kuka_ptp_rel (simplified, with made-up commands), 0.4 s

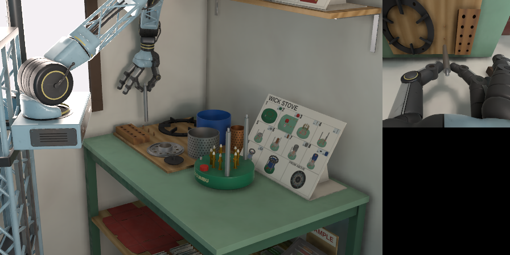R joints -36 55 47 86 -40 55 -114, 367 706 1022, -7 7 -100, -90 -43 4, 12, tips 0 -18 175, 30 110 168, 0 18 177, -30 110 167. Torso joints 610. Base. Camera 387 -1726 1717, 7 94 -34, 100 -8 1

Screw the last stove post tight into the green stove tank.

PTP_REL {A1 9.15, A2 -5.90, A3 0.81, A4 9.78, A5 1.56, A6 -3.28, A7 -0.59}
GRIP(0.4)
SET_index({index_x 0.0, index_y -8.8, index_z 5.5})
SET_ring({ring_x 0.0, ring_y -7.6, ring_z 5.1})
